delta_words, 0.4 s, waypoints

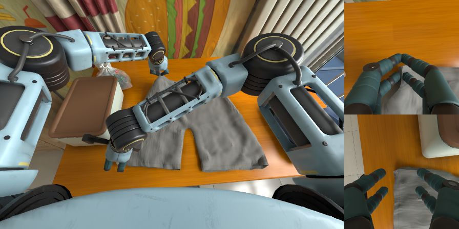R -185 442 117, -42 91 2, 4 0 100, 51, tips 19 -34 131, 19 33 131, -19 34 131, -19 -33 131. L -62 442 541, 1 87 50, 100 0 -1, 0, tips 19 4 131, 19 -5 132, -19 -9 131, -19 8 130. Base. Head 0 58. Camera 534, 0 85 53, 100 0 0

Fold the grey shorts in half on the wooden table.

R left 2 down 3 ccw 1 open 1t500500500i500501500m500501500r500500500 L right 0t500476485i500536473m500533478r500470480 B500500500
